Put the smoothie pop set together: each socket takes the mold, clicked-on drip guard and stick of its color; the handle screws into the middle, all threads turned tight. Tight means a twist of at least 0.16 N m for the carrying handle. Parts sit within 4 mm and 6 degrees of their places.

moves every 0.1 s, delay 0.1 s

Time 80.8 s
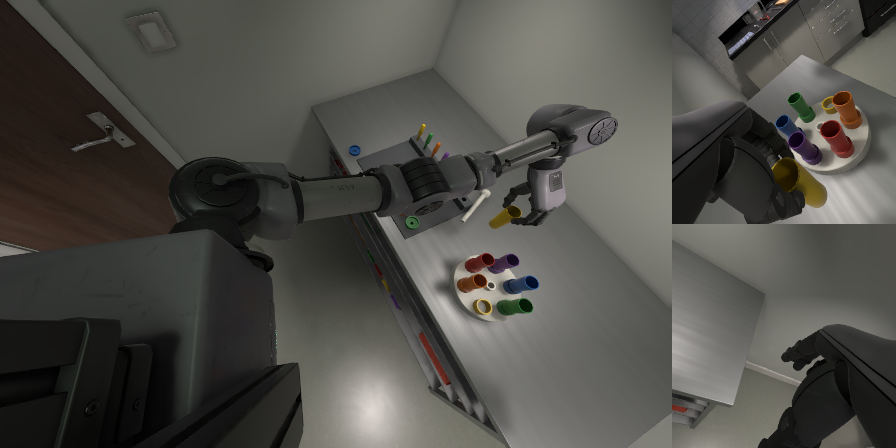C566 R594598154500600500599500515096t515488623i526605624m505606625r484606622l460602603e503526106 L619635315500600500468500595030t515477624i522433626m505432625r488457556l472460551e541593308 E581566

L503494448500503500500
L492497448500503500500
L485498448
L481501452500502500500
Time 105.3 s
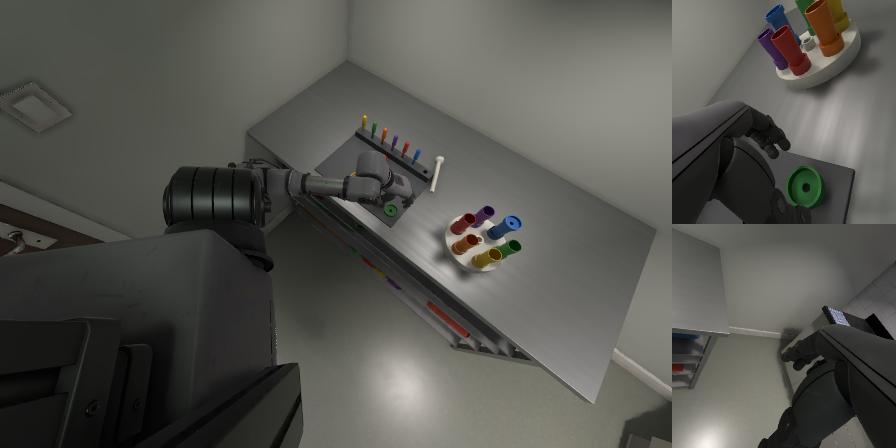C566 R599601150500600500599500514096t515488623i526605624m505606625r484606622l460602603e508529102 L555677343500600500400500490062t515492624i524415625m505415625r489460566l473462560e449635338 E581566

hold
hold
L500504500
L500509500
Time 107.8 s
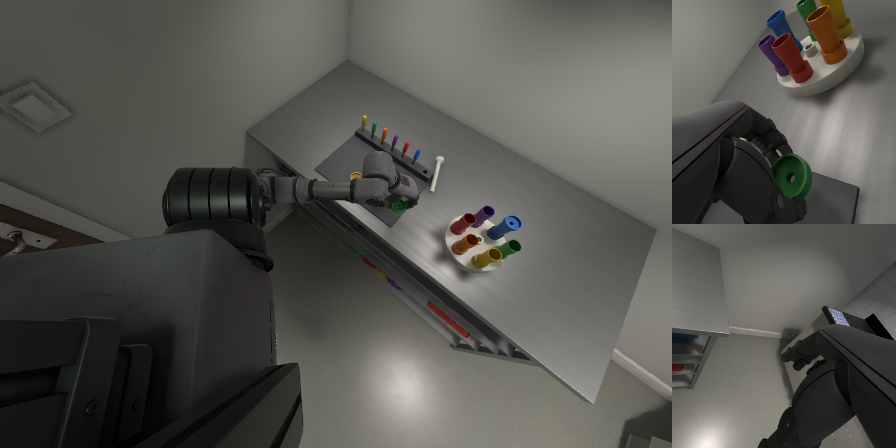C566 R599601150500600500599500514096t515488623i526605624m505606625r484606622l460602603e508529103 L562671340500600500400500490042t514482624i523425625m505426625r489460559l473462554e459641333 E581566

L539472479t501493499m500503499r500499499l500499499
L540476479500500501500r500499500l500499499
L541479478
L542482478
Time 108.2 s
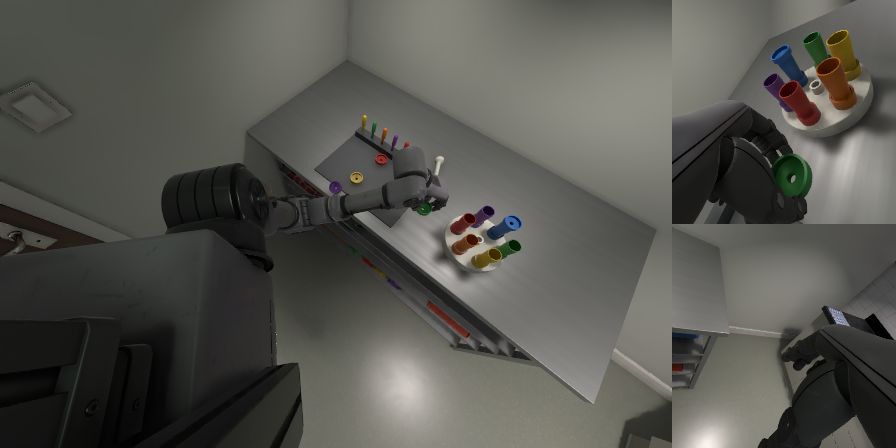C566 R599601150500600500599500514096t515488623i526605624m505606625r484606622l460602603e508529103 L579660331499600500401499490042t515482624i523425626m505426625r488458558l472461552e485649314 E581566

L543484478
L543486478
L545489477
L544493477
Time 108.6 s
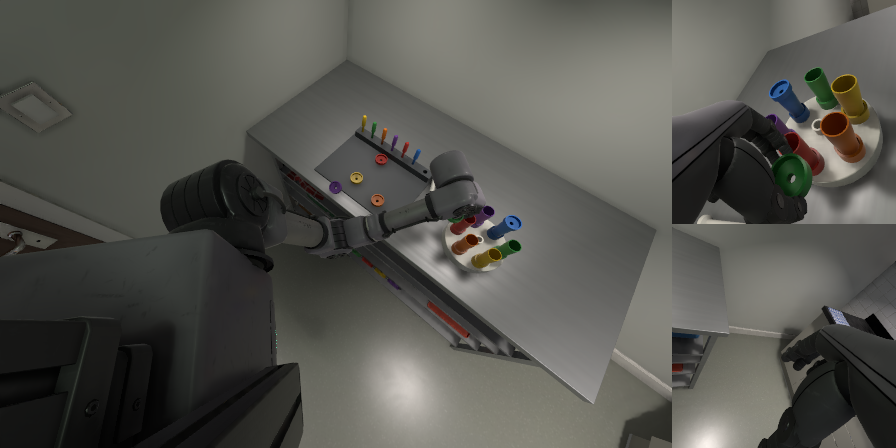C566 R599601150500600500599500514096t515488623i526605624m505606625r484606622l460602603e508529103 L598654321499600500400499490042t515482624i523425626m505426625r488458558l472461552e508645298 E581566

L545495476
L545497476
L546500476
L545502477500499499500
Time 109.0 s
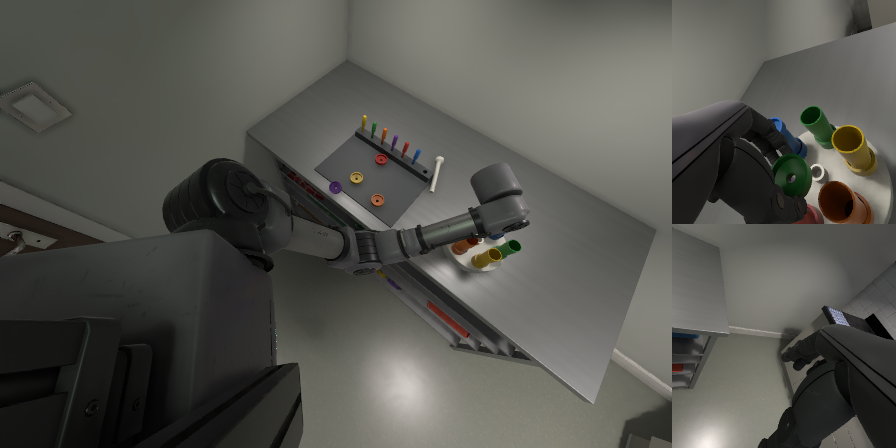C566 R599601150500600500599500514096t515488623i526605624m505606625r484606622l460602603e508529103 L618652310499600500400499490042t515482624i523425626m505426625r488458558l472461552e524635287 E581566

L543503478
L538503481
L528506486
L515508493
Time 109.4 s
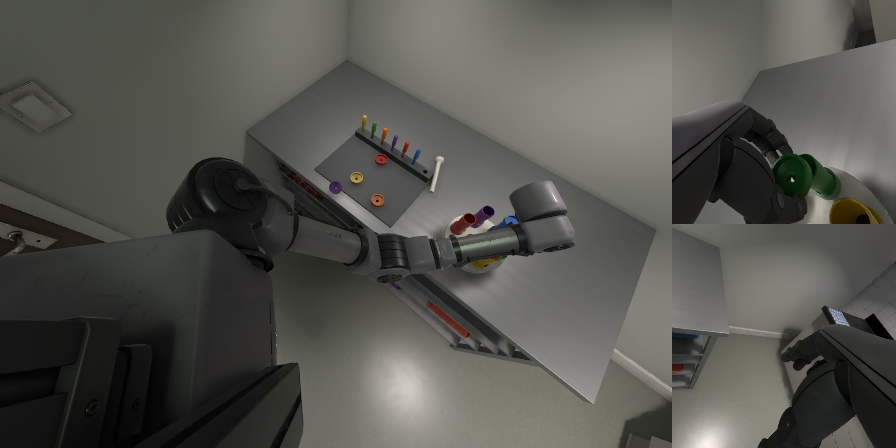C566 R600601150500600500599500514096t515488623i526605624m505606625r484606622l460602603e508529103 L634654302499600500401499490042t515482624i523425626m505426625r488458558l472461552e534625282 E581566

L505507498
hold
hold
hold
hold
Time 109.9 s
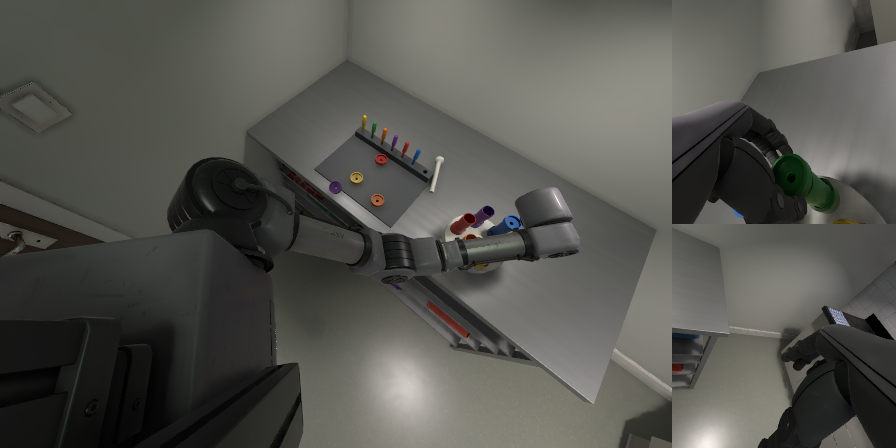C566 R599601150500600500599500514096t515488623i526605624m505606625r484606622l460602603e508529103 L635655301500600500401500490042t515482624i523425626m505426625r488458558l472461552e535624282 E581566

Lt501492499l500500501
L500502500499500500500t501487498i500507499m500506499
L500505501499500499500t501485497m500506498r500499499l500499499
L500506501499500499500t501484497i499509498m500508498
L500506500
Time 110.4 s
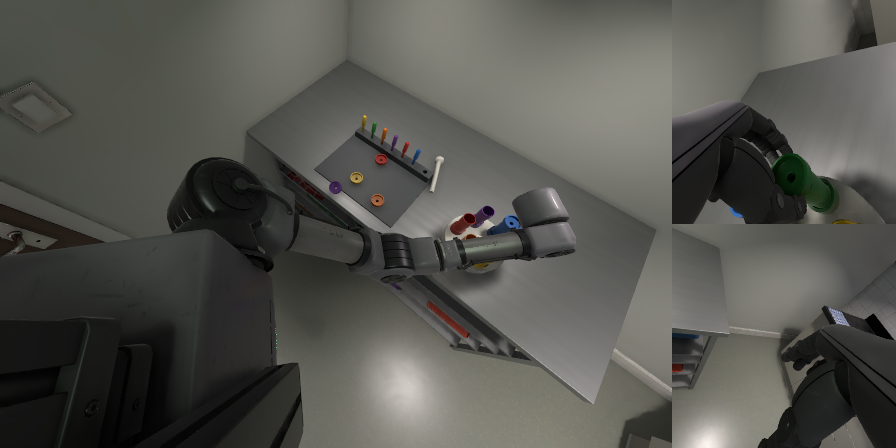C566 R599601150500600500599500514096t515488623i526605624m505606625r484606622l460602603e508529102 L635657301500600499401500490040t514481624i523425626m505426625r488457557l472460552e534625282 E581566

L500505500r500500499
L500506500
L500506500
L500505500
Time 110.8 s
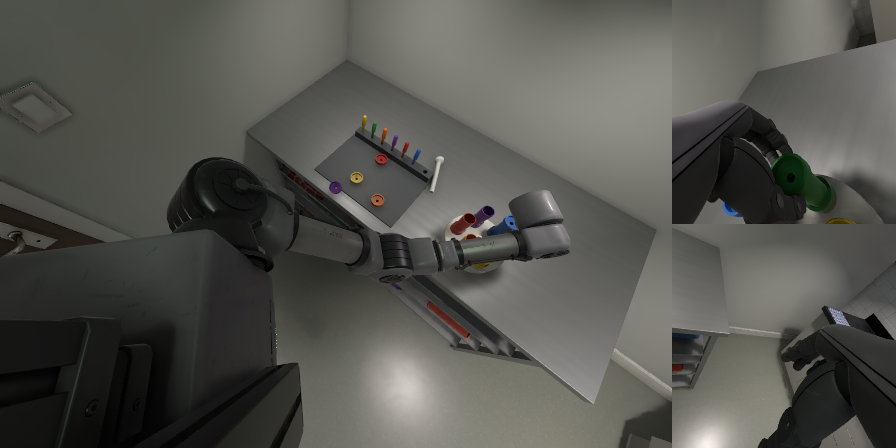C566 R599601150500600500599500514096t515488623i526605624m505606625r484606622l460602603e508529103 L635659301501600499401501489040t514482624i523426625m505427625r488457556l472460551e534625282 E581566

L499507500
L499500500
hold
hold
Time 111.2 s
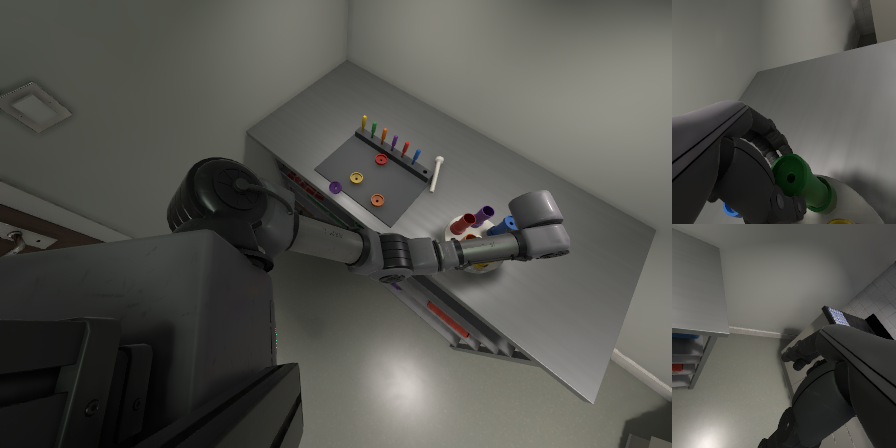C566 R599601150500600500599500514096t515488623i526605624m505606625r484606622l460602603e508529102 L635659301501600499401500489040t514482624i523426625m505427625r488457556l472460551e534625282 E581566

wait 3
Lt502489498i500505499m500505499
Lt500497500i500502500m500501500
Lt500501500i500499500m500499500
hold
Lt500501500i500499500m500499500
L500500500i500499500m500499500
Lt500503500i500497500m500497500
Lm500497500
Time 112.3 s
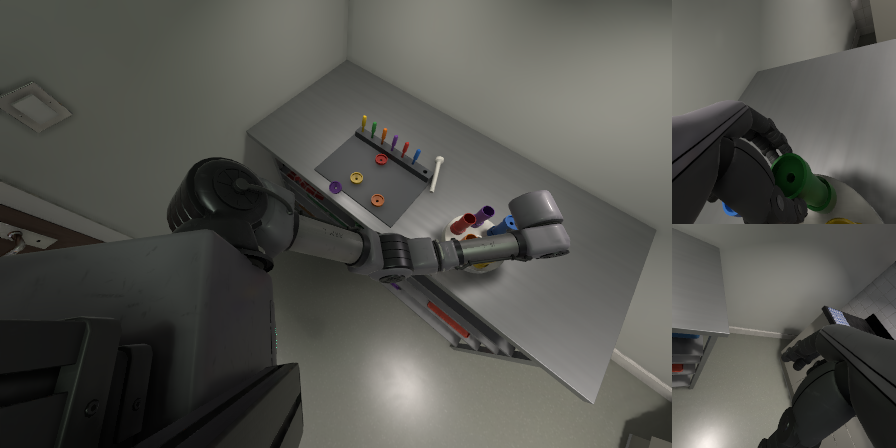C566 R599601150500600500599500514096t515488623i526605624m505606625r484606622l460602603e508529103 L635659301500600499401500489045t514485624i523424625m505425625r488457556l472460551e534625282 E581566

Lt500502500m500496500r500501502l500501502
Lt501500500i500499500r500501505l500501504
L500499500t501500500i500498500m500497500r500501505l501502505
L500495500t501503500i500496500m500496500r500501506l500502505
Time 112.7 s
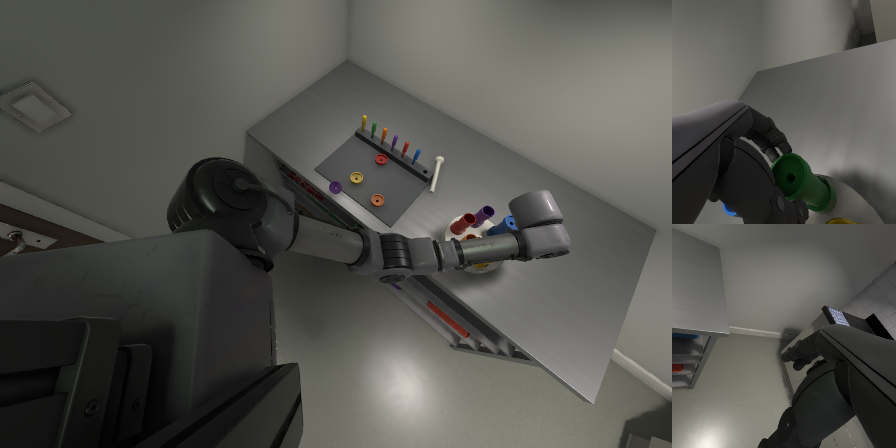C566 R599601150500600500599500514096t515488623i526605624m505606625r484606622l460602603e508529103 L635659301501600499401500489050t515487624i523421625m505420625r488459560l473461555e534625282 E581566

L502490500r500501505l500501504
L509488501t500502500i500497500r500501504
L515491502
L519498503l500500501
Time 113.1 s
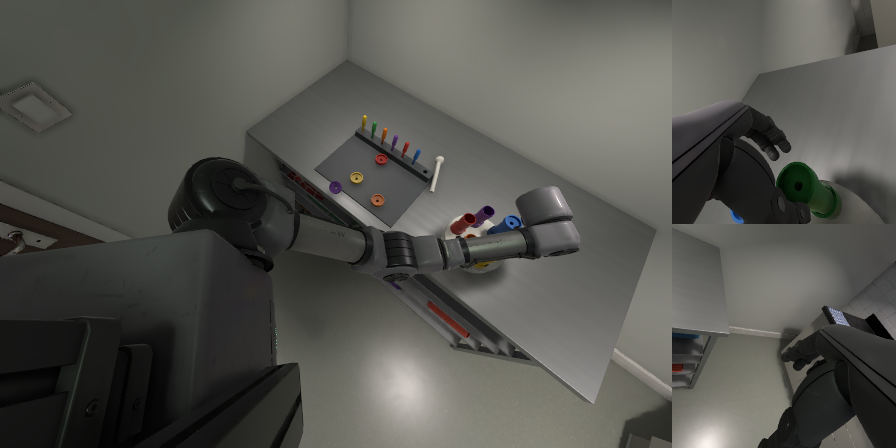C566 R599601150500600500599500514096t515488623i526605624m505606625r484606622l460602603e508529103 L638655301501600499401500490056t515489624i524418625m505417625r489460565l473462559e536623282 E581566

L518504502
L511507501
L505508500500500500500
L501506500
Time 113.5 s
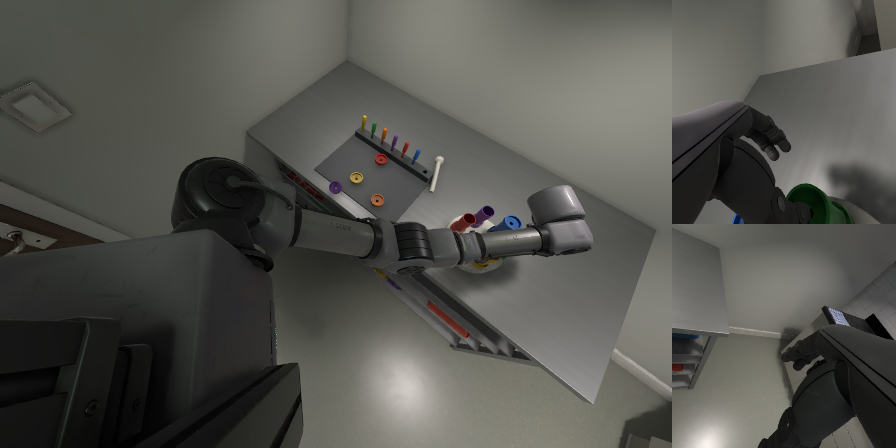C566 R599601150500600500599500514096t515488623i526605624m505606625r484606622l460602603e508529102 L644657302500600499401500490057t515489624i524417625m505417625r489460566l473462560e541615284 E581566

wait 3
L500501500
L500502500
L499504500
L498506500
L498508499
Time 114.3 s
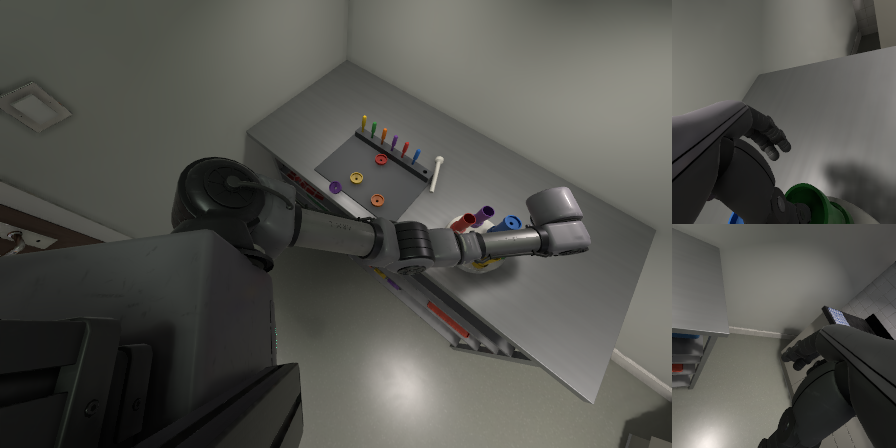C566 R599601150500600500599500514096t515488623i526605624m505606625r484606622l460602603e508529102 L644658302500600499401500490057t515490624i524417625m505417625r489460566l473462560e541615284 E581566

L497511499
L496513499
L495515499
L494517499t501498501
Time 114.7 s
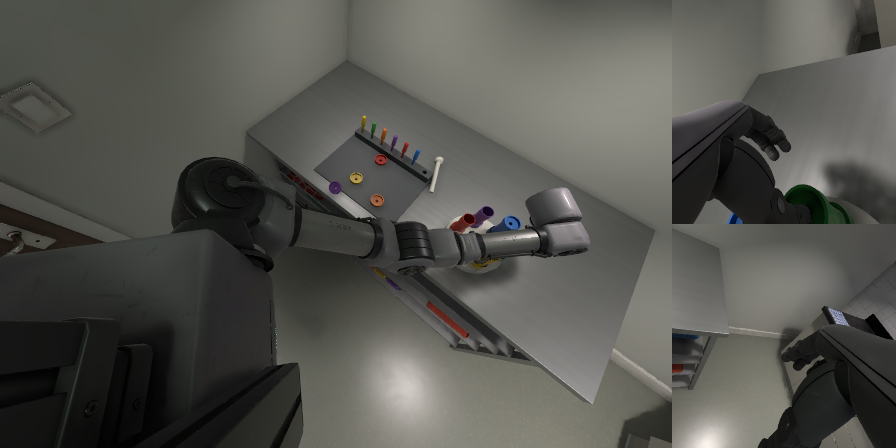C566 R600601150500600500599500514096t515488623i526605624m505606625r484606622l460602603e508529102 L644658302500600499401500489058t514491624i524417625m505417625r489460566l473462560e541615284 E581566

L493519499t501497501
L493522499
L493524499t501497501
L498502499500500500500
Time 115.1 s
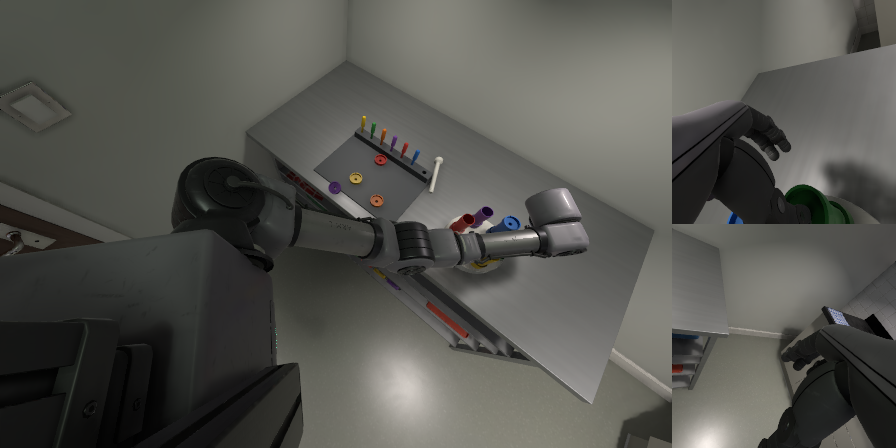C566 R600601150500600500599500514096t515488623i526605624m505606625r484606622l460602603e508529102 L644658302499600499401499489059t515491624i524417625m505417625r489460566l473462560e541615284 E581566

Lt501496501
hold
Lt500499500
hold
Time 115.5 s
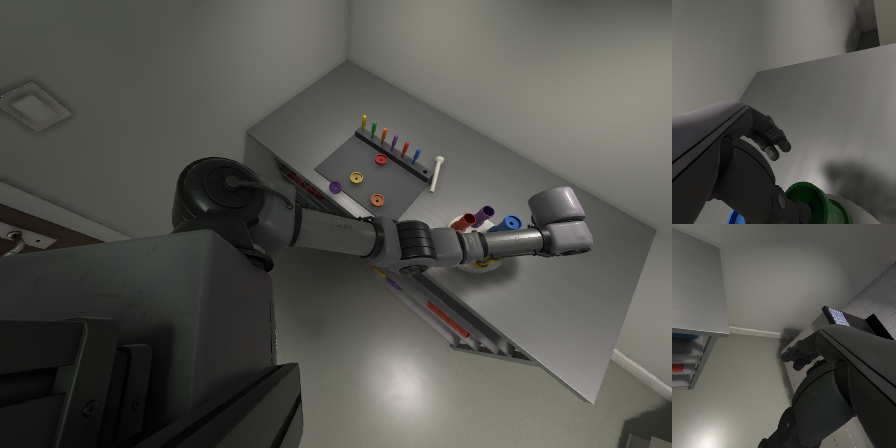C566 R599601150500600500599500514096t515488623i526605624m505606625r484606622l460602603e508529103 L644658302499600499401498489057t516489625i524417625m505417625r489460566l473462560e542614284 E581566

hold
L498494501500500498500t499501500i500498500m500498500
L494487503t499502500m500497500
L480487511500499499500i500498500m500498500
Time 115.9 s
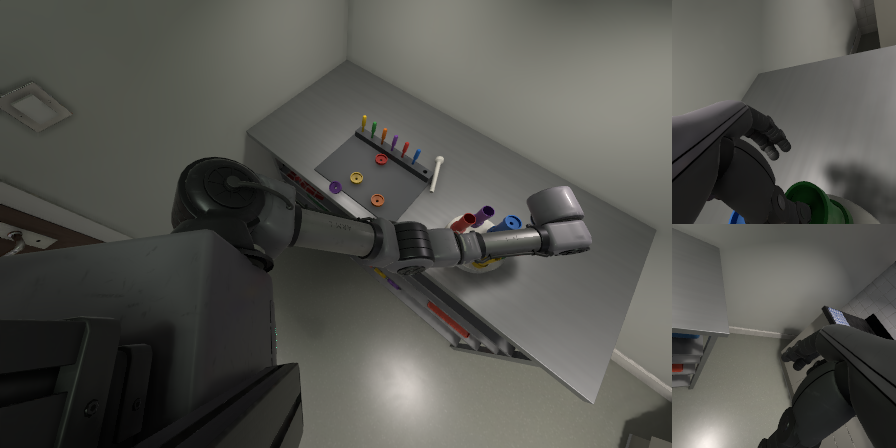C566 R599601150500600500599500514096t515488623i526605624m505606625r484606622l460602603e508529103 L643655303500600499401500489059t515490625i524416625m505416625r489460566l473462560e540616284 E581566

L464493518500497500500
L453497523500496500500
L451498525500495500500
L452498525500495501500
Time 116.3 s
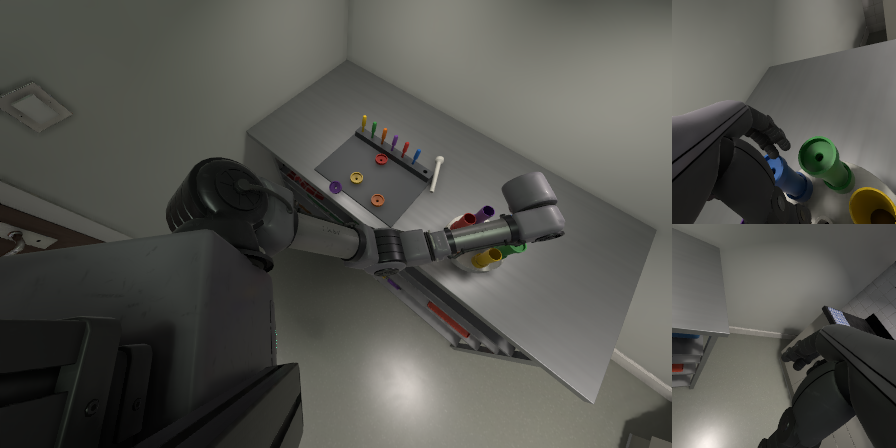C566 R599601150500600500599500514096t515488623i526605624m505606625r484606622l460602603e508529103 L625653312501600499401501483061t515491625i524415625m505415625r489460566l473462560e528632288 E581566

L452499524500495501500
L452500524500494501500
L451503525500494501500
L452505525501494500500
